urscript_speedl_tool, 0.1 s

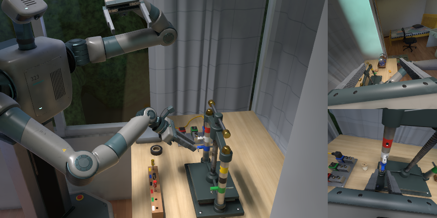R 118 828 1055, 76 64 8, 10 0 -99, 29. L -123 310 1108, 31 40 -86, -95 9 -30, 128. Camera 1756, -1 52 86, 100 1 0

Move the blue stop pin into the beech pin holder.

speedl(in_tool([0.046, 0.000, 0.059, 0.00, 0.00, 0.00]), a=5) # right
rq_move(196) # right
speedl(in_tool([0.000, 0.000, 0.000, 0.00, 0.00, 0.00]), a=5) # left
rq_move(0) # left
